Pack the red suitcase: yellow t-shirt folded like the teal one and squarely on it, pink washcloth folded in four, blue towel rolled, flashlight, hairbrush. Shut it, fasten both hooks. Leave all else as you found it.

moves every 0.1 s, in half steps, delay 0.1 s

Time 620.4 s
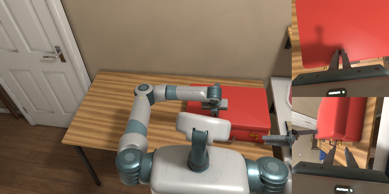C546 R628798438426551544552585489038e690714341 L569783475516594530597490479012e474723466

R462524524
R465524523501500498496
R468520519e497520530
R474516515500500500497
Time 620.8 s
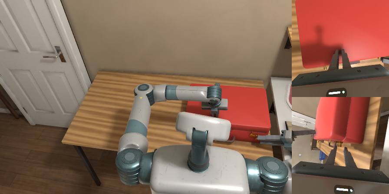C546 R623802442426551544552585489030e690715347 L569783475516594529597490479012e474723466

R482512511
R487506508
hold
R496500502
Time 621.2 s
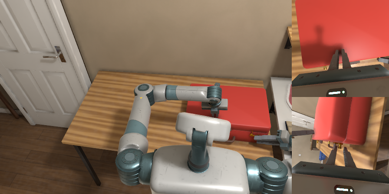C546 R620804444426551544552585489027e690718350 L569783475516594529597490479012e474723466

hold
R499498502501500498496
hold
R498498499500500500496
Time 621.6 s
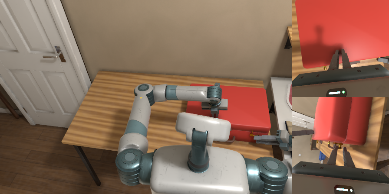C546 R620804444426551544552585489023e690718350 L569783475516594529597490479012e474723466

hold
R498500499500500500496
hold
R500502500500502500496
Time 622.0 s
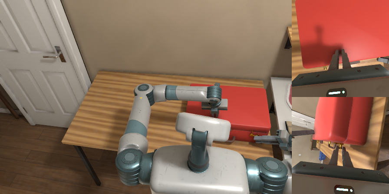C546 R620804444426551544552585489015e690718350 L569783475516594530597490479012e474723466

hold
hold
hold
R501502498498500496497
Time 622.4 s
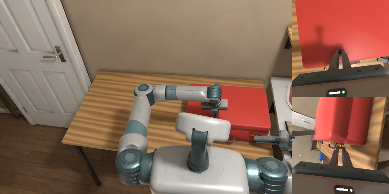C546 R620804444426550545551585489014e690718350 L569783475516594530597490479012e474723466

R501500498496500492497
R504498498495500486497
R504496498496500482506
R504492498497500480500
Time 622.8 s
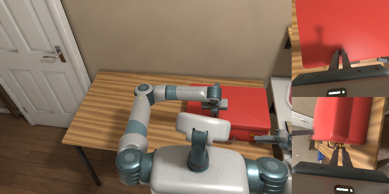C546 R620804444428555543555582487014e690717350 L569783475516594529597490479012e474723466

R504490498497500480500
R504486498496500482500
R501486498496500482500
R501486498496500482500
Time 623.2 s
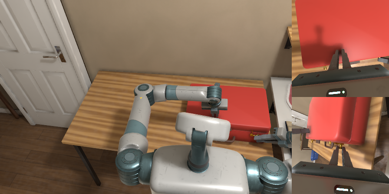C546 R620803444435564542564575486014e690715349 L569783475516594529597490479012e474723466

R498488499498500483500
R498486499498500483500
R497486500498500483500
R497486500496500482500
